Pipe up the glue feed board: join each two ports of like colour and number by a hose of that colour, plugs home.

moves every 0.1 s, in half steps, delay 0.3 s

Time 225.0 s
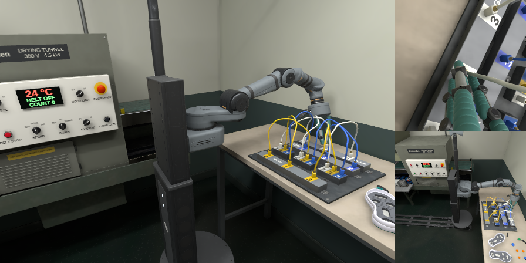C520 R660620511509591459516458411023e601537517

R464386527501482510500
R458380522501480512500
R456380518501478512500
R454378516501474512500
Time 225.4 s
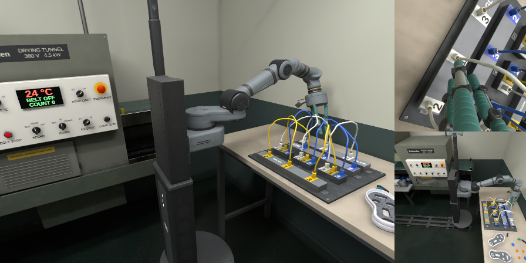C520 R656604515510592461524460411028e596526518

R450380516501472514500
R451386514501474514500
R457398510501476512500
R467422507499482510500
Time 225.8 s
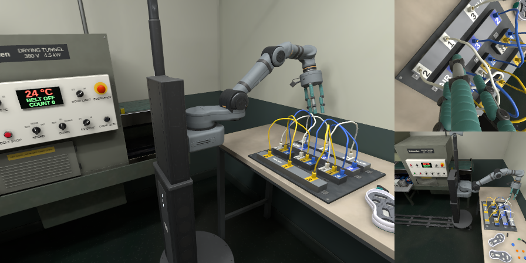C520 R647578520510593464542464417045e587511519

R478448504499488508500
R486472503499492506500
R492486499
hold
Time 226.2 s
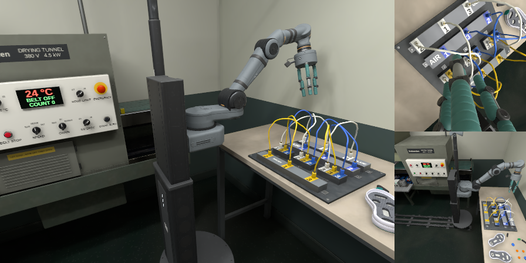C520 R637556522509594468559469425045e581504521

hold
hold
hold
hold
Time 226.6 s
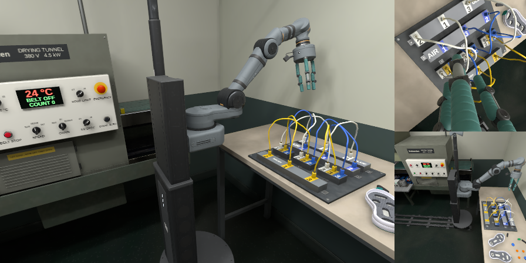C520 R635551523508594468562470428045e580504522

hold
hold
hold
hold
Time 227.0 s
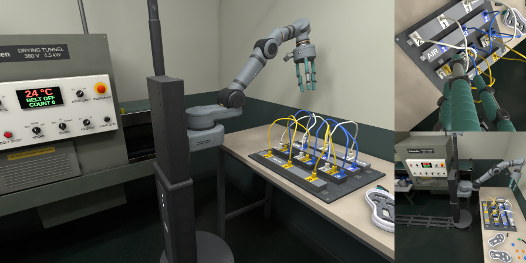C520 R635551522508594468562470428045e581504523

hold
hold
hold
hold
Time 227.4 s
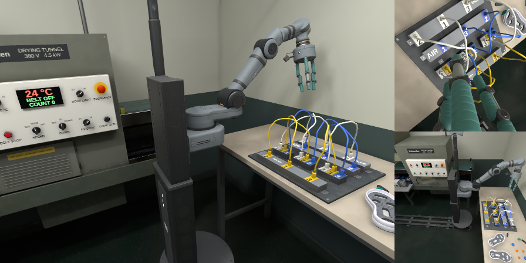C520 R635551523508594468562470428045e581504523

hold
hold
hold
hold
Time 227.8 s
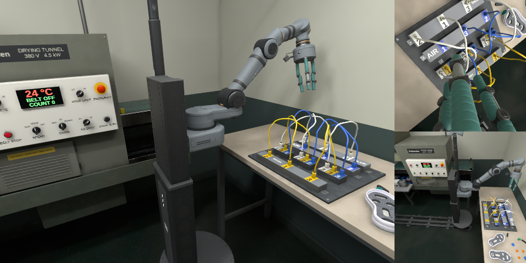C520 R635551523508594468562470428045e581504523

done
